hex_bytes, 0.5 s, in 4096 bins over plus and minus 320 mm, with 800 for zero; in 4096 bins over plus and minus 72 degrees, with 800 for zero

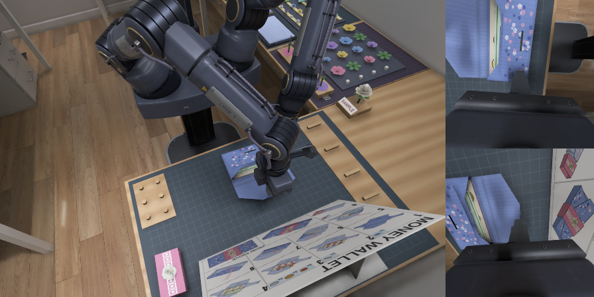R 89 639 293, 2 100 -5, 32 -6 -94, 0. L 110 662 473, -24 97 -9, -34 0 94, 0. Base. Camera 694, -5 82 56, 100 7 0

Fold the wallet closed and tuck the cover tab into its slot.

7F189086B8488057FFFFF800800800800800800FFF800800800
